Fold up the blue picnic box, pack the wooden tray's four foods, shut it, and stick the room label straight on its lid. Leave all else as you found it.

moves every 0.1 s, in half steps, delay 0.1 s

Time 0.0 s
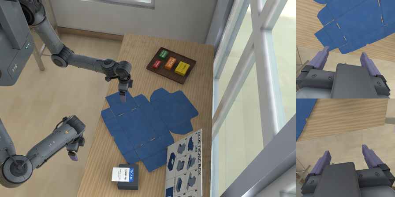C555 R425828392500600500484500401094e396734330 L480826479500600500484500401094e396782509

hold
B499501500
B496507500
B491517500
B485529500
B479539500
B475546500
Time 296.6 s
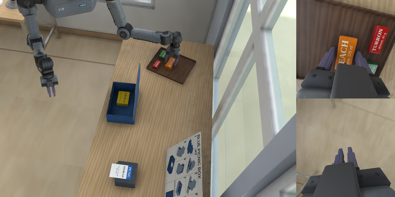C555 R368855494502593463405490469015e328835590 L558881590490598481412500547059e475830617

L500506500500500500497
hold
L500500500500500500497
L500500500
L500500500500500500497
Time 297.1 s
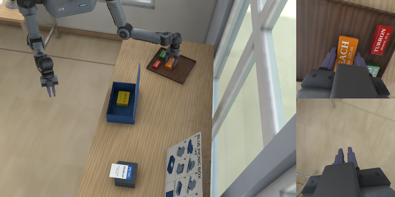C555 R368855494502593463405490469015e328835590 L558882589490598481412500547053e475830617

hold
L500500500500500500497
hold
L500500500500500500497
hold
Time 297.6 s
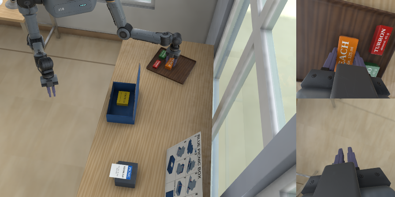C555 R368855494502593463405490469015e328835590 L558882589490598481412500547046e475830617

L500500500500500500497
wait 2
L500482500
L500460500
L503444501
L503442501
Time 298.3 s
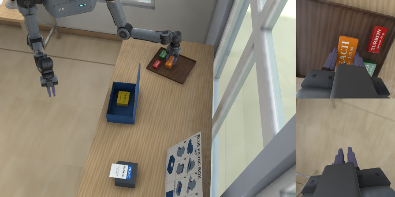C555 R368855494502593463405490469015e328835590 L558875590490598481412500547045e475830618

L502458499
L499484498500500500500
hold
L498500501
hold
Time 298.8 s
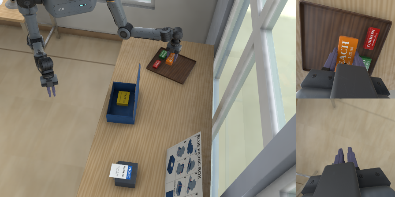C555 R368855494502593463405490469015e328835590 L558870589490598482412500547045e476830618

L483488493503494490500
L455476482505488477500
L434470476506484468500e423528565
L430466476506482468500e436522590
L429464472503484471500e458512602
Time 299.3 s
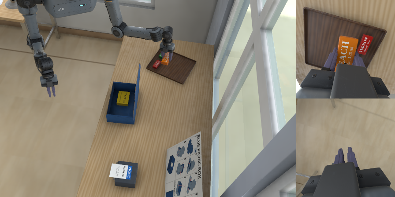C555 R367855494502593463405490469015e328835590 L548864585509598485409515539045e465834626

L424466470500484475500
L412474467498486482500
L405482466495488491500
L404488464492492501500
L404490462489494506500
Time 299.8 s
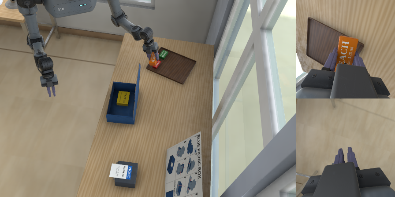C555 R368855494502593463405490469015e328835590 L524857577528595486409531526045e462833654

L403492460488494508500
L402496462488494508500
L405496459488496508500e515494512
L408494456489496510500e522496501
L413494446489496510500
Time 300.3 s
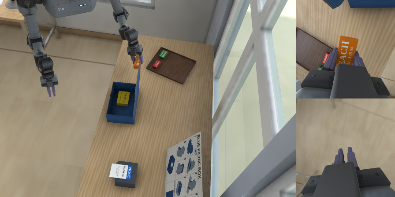C555 R368855494502593463405490469015e328835590 L497856566522595477405526518045e464831661

L419494433491496510500
L432496420493496511500
L447496410497496510500
L462498403499496509500
L475498399499498509500
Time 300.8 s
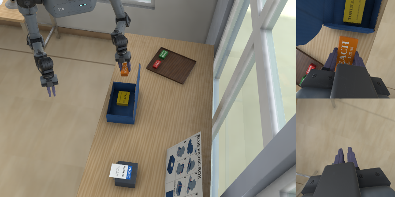C555 R368855494502593463405490469015e328835590 L477855546514595473403519513045e470833648

L485500397501498510500
L491500397503498509500
L497500395503498508500
L498500397503498508500
L498500399503500508500
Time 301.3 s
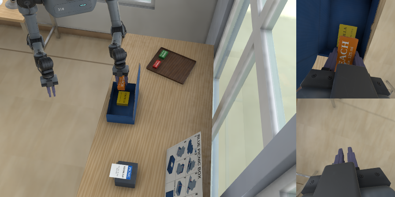C555 R368855494502593463405490469015e328835590 L474856518507597475401510511045e463833619

L498500397503500508500
L499500396503498508500
L500500398503498508500
L500518415502498506500
L500544439501498504500
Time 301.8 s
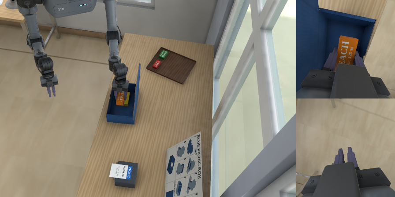C555 R368855494502593463405490469015e328835590 L473856490499598478401502510045e457822591

L499566468501500502500
L501574491
L504576501
L505576502
L503560501
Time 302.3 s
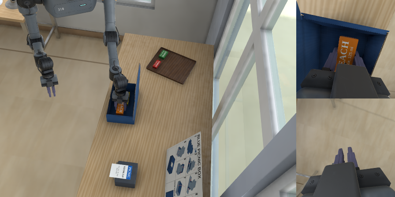C555 R368855494502593463405490469015e328835590 L473875484498598479400500510045e454816583

L500542500500500500509
L502524499
hold
hold
hold
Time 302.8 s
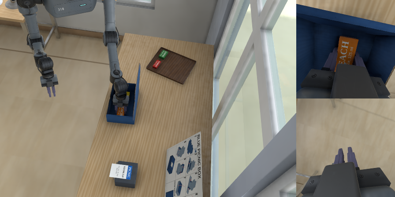C555 R368855494502593463405490469015e328835590 L473883484498598479400500510046e453815582

hold
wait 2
L500462500
L500424500
L500410500
L500414506
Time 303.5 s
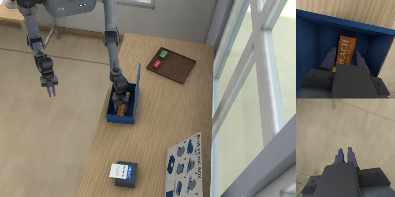C555 R368855494502593463405490469015e328835590 L473874484498598479400500510054e454816583

L501424527
L502442552
L503468580500502500500
L502490597501504497500
L502500603501504497500
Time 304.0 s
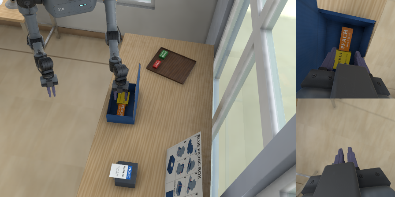C555 R368855494502593463405490469015e328835590 L473856497498598479401501511054e457825597

L503500605500504500500e510540590
L503500605500504500500e513534591
L503500605501504497500e520526593
L505500604501504497500e532518591
L507500604501504497500e538512590
